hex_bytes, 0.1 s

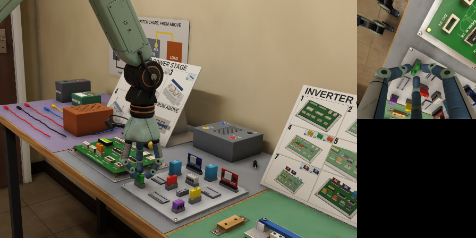R -78 403 896, -1 100 -1, 76 1 65, 24, tips 0 -20 146, 17 10 146, -18 10 146. Base. Camera 451, 1 28 96, 100 -5 0

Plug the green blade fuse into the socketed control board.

800801825800800800DBD8008348007D97E68008357E7801800800800
